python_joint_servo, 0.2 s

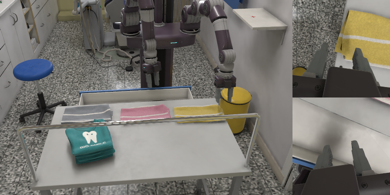R joints -16 33 18 119 0 -4 -15, 417 -85 871, 24 7 -97, 52 -85 7, 40. L joints 7 60 1 75 3 33 -9, 611 253 878, 20 0 -98, -1 -100 0, 50. Torso joints 718. Base. Camera 1737 -233 1696, -82 7 -57, 9 100 -1
right.servo_j([-0.283, 0.575, 0.310, 2.077, -0.006, -0.078, -0.267])
right.gripper.move(0.040)
left.servo_j([0.124, 1.052, 0.013, 1.302, 0.044, 0.570, -0.165])
left.gripper.move(0.050)
torso.move(0.718)
base.move(0.000, 0.000, 0.000)

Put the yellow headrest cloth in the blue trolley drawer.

right.servo_j([-0.308, 0.616, 0.261, 1.989, -0.005, 0.027, -0.108])
right.gripper.move(0.044)
left.servo_j([0.124, 1.052, 0.013, 1.302, 0.045, 0.570, -0.166])
